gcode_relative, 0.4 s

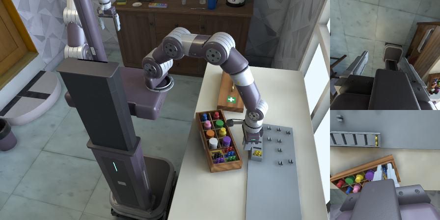R -66 -604 140, 0 1 -100, -98 -21 -1, 15. L 492 244 338, 0 0 -100, 0 -100 0, 94. Base. Camera -760 -489 1045, 66 23 -72, 26 -96 -7

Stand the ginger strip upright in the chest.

T1 G91 G1 X28.0 Y-54.2 Z-17.5 A0.0 B0.4 C-10.4 S15.5
T2 G91 G1 X0.3 Y-0.8 Z0.0
